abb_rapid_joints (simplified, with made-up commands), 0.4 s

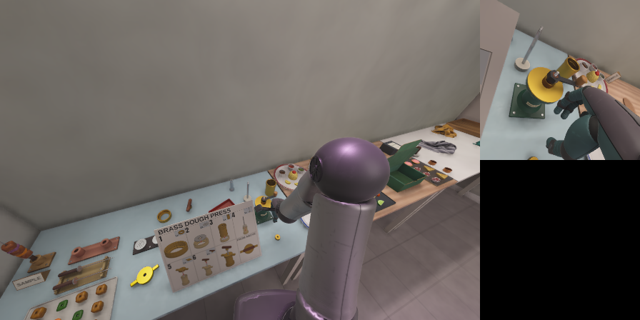R joints -1 26 0 131 14 -15 -10, 466 14 127, 0 -1 -100, 100 -7 0, 39, tips 15 19 124, 24 74 125, 6 74 126, -10 41 65, -22 40 59. Torso joints 680. Base. Camera 27 158 825, 77 4 -63, 5 -100 0
MoveAbsJ [-1.1,26.5,0.3,130.9,13.9,-14.8,-9.5], v10, fine, tool0;
g_MoveTo 39.3;
Set_thumb [15.2,19.4,124.1];
Set_index [24.2,73.8,125.3];
Set_middle [6.2,73.7,125.5];
Set_ring [-10.1,40.9,65.0];
Set_little [-21.7,39.5,58.8];
Set_torso [679.9];
Set_base [0.0,0.0,0.0];

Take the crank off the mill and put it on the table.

MoveAbsJ [-28.4,23.9,-25.0,117.9,26.7,4.4,-12.6], v300, fine, tool0;
g_MoveTo 38.4;
Set_thumb [15.2,20.4,124.1];
Set_index [24.2,74.2,125.3];
Set_middle [6.2,74.4,125.5];
Set_ring [-10.1,40.8,65.1];
Set_little [-21.4,39.5,58.9];
Set_base [-0.2,0.1,0.0];
